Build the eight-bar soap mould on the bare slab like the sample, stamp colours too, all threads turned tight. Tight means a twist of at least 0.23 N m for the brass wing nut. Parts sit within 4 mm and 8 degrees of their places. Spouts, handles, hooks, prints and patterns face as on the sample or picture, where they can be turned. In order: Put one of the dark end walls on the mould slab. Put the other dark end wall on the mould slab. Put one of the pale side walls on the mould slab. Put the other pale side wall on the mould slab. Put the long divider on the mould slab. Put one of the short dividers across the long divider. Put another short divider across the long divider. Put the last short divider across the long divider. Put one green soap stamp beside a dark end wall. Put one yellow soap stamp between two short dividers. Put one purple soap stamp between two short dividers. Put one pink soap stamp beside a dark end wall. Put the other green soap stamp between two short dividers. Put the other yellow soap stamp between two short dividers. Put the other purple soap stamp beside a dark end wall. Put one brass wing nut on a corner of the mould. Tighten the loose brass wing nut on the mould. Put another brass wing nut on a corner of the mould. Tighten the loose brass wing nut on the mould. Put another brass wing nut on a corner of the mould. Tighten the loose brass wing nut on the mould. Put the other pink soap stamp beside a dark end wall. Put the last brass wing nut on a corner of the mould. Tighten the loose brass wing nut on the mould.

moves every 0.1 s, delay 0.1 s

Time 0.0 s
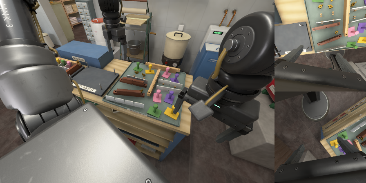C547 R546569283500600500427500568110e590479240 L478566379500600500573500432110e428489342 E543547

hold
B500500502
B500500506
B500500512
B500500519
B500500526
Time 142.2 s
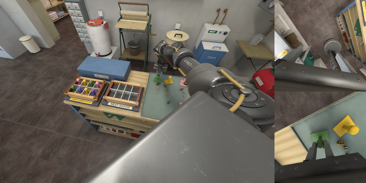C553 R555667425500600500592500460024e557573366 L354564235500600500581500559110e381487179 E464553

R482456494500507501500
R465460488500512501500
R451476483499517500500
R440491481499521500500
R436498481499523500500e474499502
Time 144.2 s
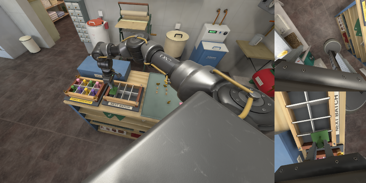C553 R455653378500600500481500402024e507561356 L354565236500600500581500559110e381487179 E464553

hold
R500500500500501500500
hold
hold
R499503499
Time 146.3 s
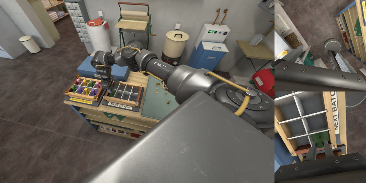C553 R453664377500600500478500403024e502569351 L354565235500600500581500559110e381487179 E464553

R501507500
R501504500
hold
hold
R500501499500500500513
hold
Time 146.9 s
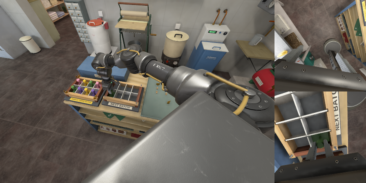C553 R453666377500600500478500403024e501571351 L354565236500600500581500559110e381487179 E464553

hold
hold
hold
hold
R501488500
R503476501
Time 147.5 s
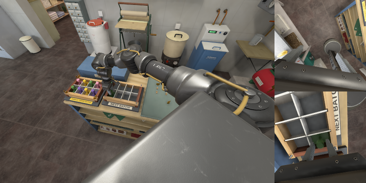C553 R453666376500600500478500403037e502571351 L354565235500600500581500559110e381487179 E464553

R515464504500499500500
R529460506500498500500e539468528
R547467511500497500500e552465531
R560481512499495500500e561474527
R567492513499495500500e565485523
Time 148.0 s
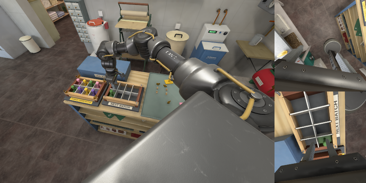C553 R470649380500600500482500402037e523556364 L354564236500600500581500559110e381487179 E464553

R567498514499495500500
R566500514499495500500
R567500516500494500500
R566500516500494499500
R566500518500494499500e553494500
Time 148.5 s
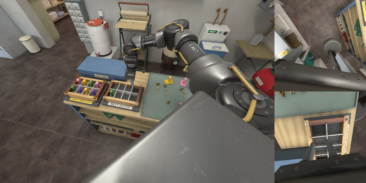C553 R503649388500600500492500400037e555553369 L354564235500600500581500559110e381487179 E464553

R564500519500495500500e551494497
R565500521500495500500e550497495
R563500523500495500500
R564500525500495499500
R562500526500495500500
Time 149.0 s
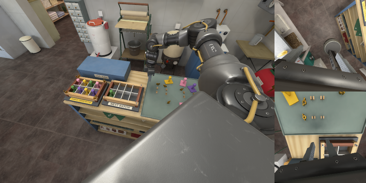C553 R535649398500600500501500400037e579551366 L354564235500600500581500559110e381487179 E464553

R562500527500494500500
R560500528500494500500
R560501529500495499500
R560505529501495499500
R557511527501495500500e501507501
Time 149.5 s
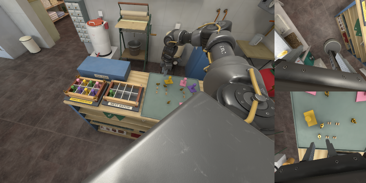C553 R563649411500600499509499400037e588552363 L354564236500600500581500559110e381487179 E464553

R547525522501496500500
R533535516501497499500
R517534508500498499500
R505524504
R499513501
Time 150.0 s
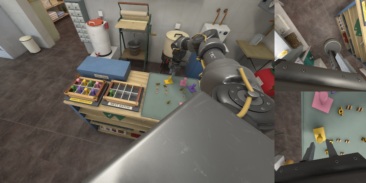C553 R581662419500600499515499401037e584561364 L354564235500600500581500559110e381487179 E464553

hold
hold
hold
hold
R499507501
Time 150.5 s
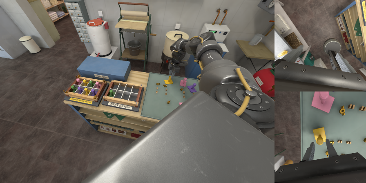C553 R581664419500600500515500401037e582564364 L354564236500600500581500559110e381487179 E464553

R499513501
R499515500
R500512499
R501507499501500500500
hold
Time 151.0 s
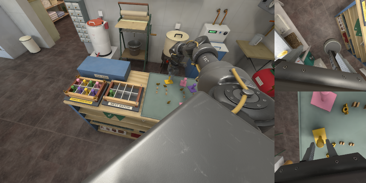C553 R581670419500600500515500401037e580569364 L354564235500600500581500559110e381487179 E464553

hold
hold
hold
R500500501500500500482
hold
R500500500
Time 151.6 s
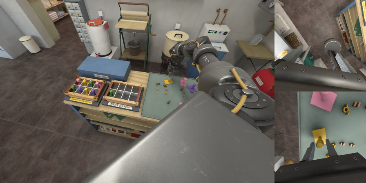C553 R581670420500600500515500401025e580569364 L354564235500600500581500559110e381487179 E464553

hold
R500493499
R500482500500500500494
R494469500500498500500
R483459500500495500500
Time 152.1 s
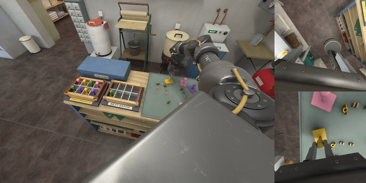C553 R581666420500600500515500401024e583563364 L354564235500600500581500559110e381487179 E464553

R466460501500490500500
R448474502499485500500
R436490502499482500500
R432498503500481500500
R431500501500480500500
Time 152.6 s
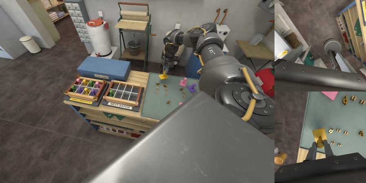C553 R559653421500600500537500407024e573556368 L354564236500600500581500559110e381487179 E464553

R433500497500480500500
R436500492500480500500
R437499487500480500500
R438499483500480501500
R438500481500480501500
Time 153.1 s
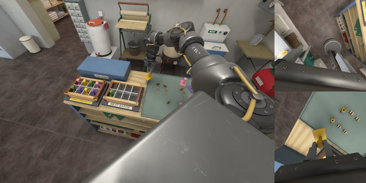C553 R525653417500600500567500425024e552556369 L354564235500600500581500559110e381487179 E464553

R438500478500480500500
R440500475500481500500
R440499472500481500500
R441499471500481500500
R443499471500481500500e459497489
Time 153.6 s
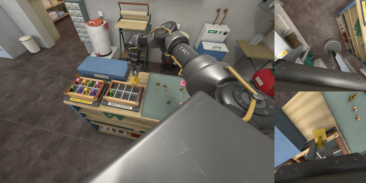C553 R498653407500600500586500449024e537555368 L354564235500600500581500559110e381487179 E464553

R446500471500482501500e461496489
R457500476500485501500
R470500482500490500500
R484500490500494500500
hold
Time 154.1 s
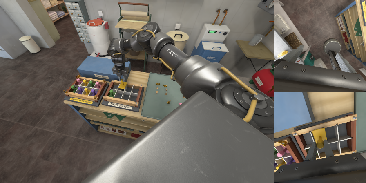C553 R474653394500600500597500475024e520554363 L354565236500600500581500559110e381487179 E464553

hold
hold
hold
R500502500
R500504500
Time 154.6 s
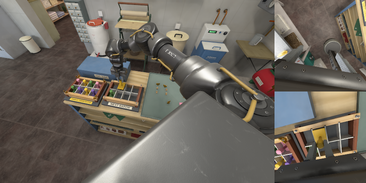C553 R472653393500600500597500477024e518555362 L354565235500600500581500559110e381487179 E464553

R500507500
R500507500
R501507500
R501506501
R500504500
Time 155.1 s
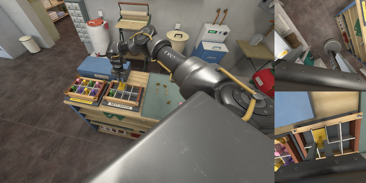C553 R472656393500600500597500477024e517557362 L354565235500600500581500559110e381487179 E464553

hold
hold
hold
R501505500
R501510500
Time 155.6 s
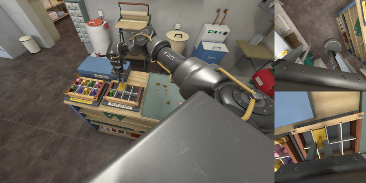C553 R472658393500600500597500477024e517558361 L354565236500600500581500559110e381487179 E464553

R500514500
R499513500
R500513500
R500512500
R501510500
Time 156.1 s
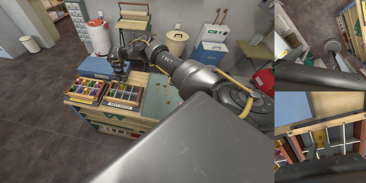C553 R472664393500600500597500477024e515562360 L354565235500600500581500559110e381487179 E464553

R501507500
R500503500
hold
R500501500
hold
hold
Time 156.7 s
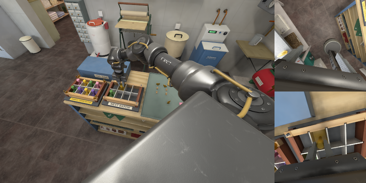C553 R472666393500600500597500477024e515565360 L354565236500600500581500559110e381487179 E464553

R500501500500500500513
hold
hold
hold
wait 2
R500488500
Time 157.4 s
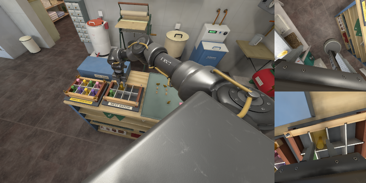C553 R472667393500600500597500477037e514565359 L354565235500600500581500559110e381487179 E464553

R502475500
R511461498
R524456493
R543466488500501500500
R559484484e566477516
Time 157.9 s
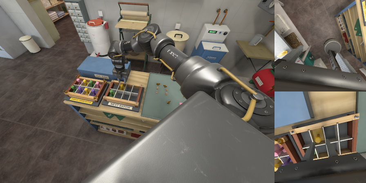C553 R477653392500600500597500477037e524554364 L354565235501600500581500559110e381487179 E464553

R568496482499501500500
R569500482499501500500
R568501481499501499500
R568501480499501499500
R567500480
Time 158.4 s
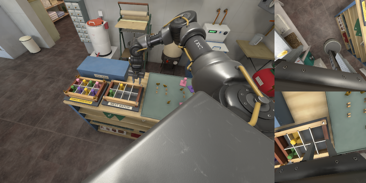C553 R507649383500600500597501476037e558546369 L354564235500600500581500559110e381487179 E464553

R568500481499502500500e569506486
R568500481
R568500482
R567500482500501500500
R568500481
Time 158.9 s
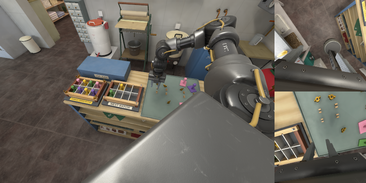C553 R545649373499600500596500474037e599549358 L354564235500600500581500559110e381487179 E464553

R566500481500501499500
R566500481500501499500
R567500481
R568500481500501500500
R567501481500502500500
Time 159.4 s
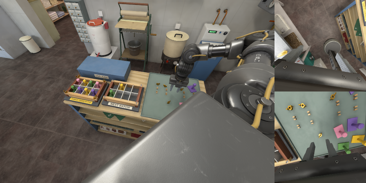C553 R575648364500600500596500472037e624552339 L354564235500600500581500559110e381487179 E464553

R567501481e538504443
R567503481
R563507483500501499500
R548523487
R531537492
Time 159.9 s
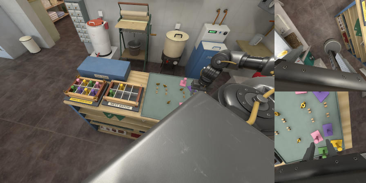C553 R611651354500600500595500470037e642555309 L354564236500600500581500559110e381487179 E464553

R515537497e498506504
R506527500
R500513501
hold
hold
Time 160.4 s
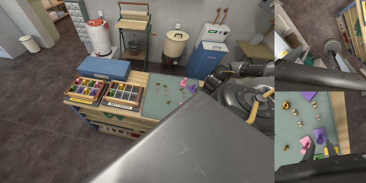C553 R617664352500600500595500470037e641556311 L354564235500600500581500559110e381487179 E464553

hold
hold
R500507501
R500513501
R500515500e494496514
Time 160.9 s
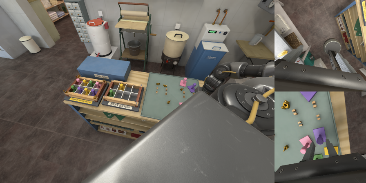C553 R617666353500600500595500469037e641556313 L354564235500600500581500559110e381487179 E464553

R499511500e494495513
R500506499
R500502500
hold
hold
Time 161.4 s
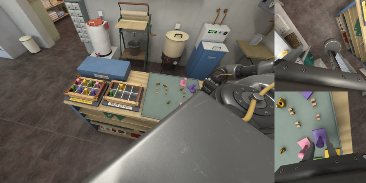C553 R617670353500600500595500469037e639555317 L354564236500600500581500559110e381487179 E464553

R500500500500500500482
hold
hold
hold
R499494500
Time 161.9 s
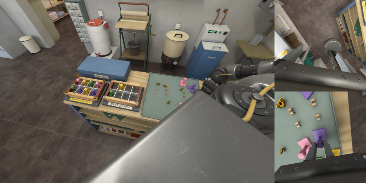C553 R617670353500600500595500469024e639555317 L354564235500600500581500559110e381487179 E464553

R499483500500500500494
R499466499
R498450499
R486445501e507494484
R466453504e498495506
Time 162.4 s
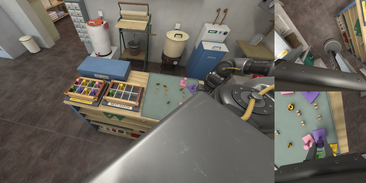C553 R615652353500600500595500469024e643553308 L354564236500600500581500559110e381487179 E464553

R446469508499499500500e488494529 Le500499500
R434486510
R430497511
R429500510500499501500
R430500509
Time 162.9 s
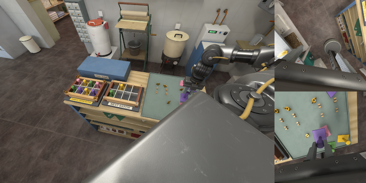C553 R584644357500600500596500471024e632552329 L354565235500600500581500559110e381487179 E464553

R430499508500499500500
R430499508500499500500
R430499509500498500500
R430500510e439502544
R431500510e436496539
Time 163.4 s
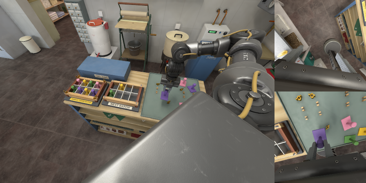C553 R549644362500600500596500473024e605554355 L354565235500600500581500559110e381487179 E464553

R430500509500499501500e430490535
R431499509e429490529
R432499509500498500500e430493522
R431499509e430498516
R431499509e432500510
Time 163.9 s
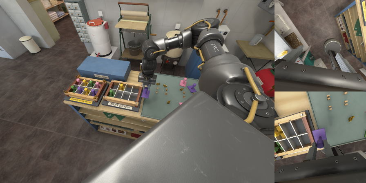C553 R514644367501600499597499475024e569551368 L354564235500600500581500559110e381487179 E464553

R431499509501499501500e434501505
R431500509e433501500
R431501509500499501500e431494495
R435505508500499501500e434496491
R441513508
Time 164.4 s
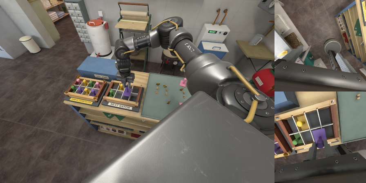C553 R483645371500600499597500476024e541551368 L354565235500600500581500559110e381487179 E464553

R456519506501499500500
R477521504
R493516502
hold
hold
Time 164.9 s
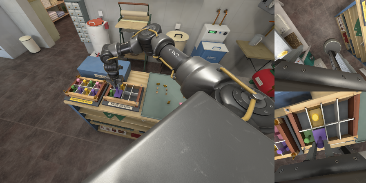C553 R467653373500600500597500477024e521555363 L354565235500600500581500559110e381487179 E464553

hold
hold
R500503500
R501505500
R501507500
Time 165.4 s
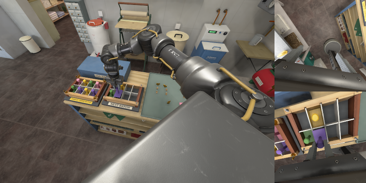C553 R468654373500600500597500477024e521556363 L354565236500600500581500559110e381487179 E464553

R501507500
R500507500
R500506500
R500504500
hold
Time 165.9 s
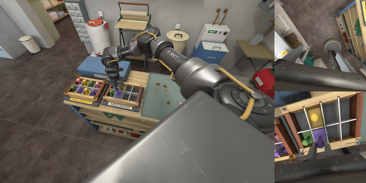C553 R468657373500600500597500477024e520559363 L354565235500600500581500559110e381487179 E464553

hold
hold
R500505500
R500510500
R500513500
R500512501
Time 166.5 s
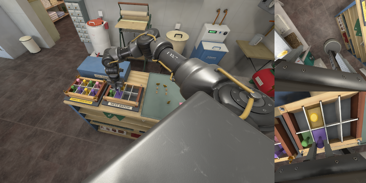C553 R468660373500600500597500477024e520561362 L354565235500600500581500559110e381487179 E464553

R500513500
R500513499
R500510500
R500507500
hold
